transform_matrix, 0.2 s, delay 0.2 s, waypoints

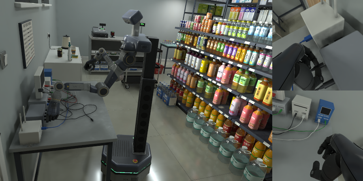R 439 -268 159, 0 34 -94, 100 0 0, 10, tips 17 29 106, 17 65 108, 7 44 74, -10 40 66, -22 39 60. L 579 491 30, 31 -10 -95, 21 -96 17, 0, tips 18 -36 106, 19 -56 108, 6 -45 63, -10 -44 55, -22 -42 51. Base. Camera 120 1638 752, -8 -93 -37, -99 5 10
right matrix: 0.001 1.000 0.001 0.439 0.939 -0.001 0.344 -0.268 0.344 0.001 -0.939 0.159; gripper: 0.010; thumb: 0.017 0.029 0.106; index: 0.017 0.065 0.108; middle: 0.007 0.044 0.074; ring: -0.010 0.040 0.066; little: -0.022 0.039 0.060
left matrix: 0.930 0.206 0.306 0.579 0.247 -0.963 -0.103 0.491 0.274 0.171 -0.946 0.030; gripper: 0.000; thumb: 0.018 -0.036 0.106; index: 0.019 -0.056 0.108; middle: 0.006 -0.045 0.063; ring: -0.010 -0.044 0.055; little: -0.022 -0.042 0.051
base: 0.000 0.000 0.000

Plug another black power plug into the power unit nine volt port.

right matrix: 0.004 1.000 0.004 0.440 0.938 -0.005 0.345 -0.268 0.345 0.002 -0.938 0.159; gripper: 0.011; thumb: 0.017 0.028 0.106; index: 0.017 0.066 0.108; middle: 0.006 0.044 0.074; little: -0.021 0.039 0.059
left matrix: 0.926 0.210 0.315 0.587 0.249 -0.964 -0.090 0.490 0.285 0.162 -0.945 0.032; thumb: 0.023 -0.063 0.086; index: 0.025 -0.031 0.086
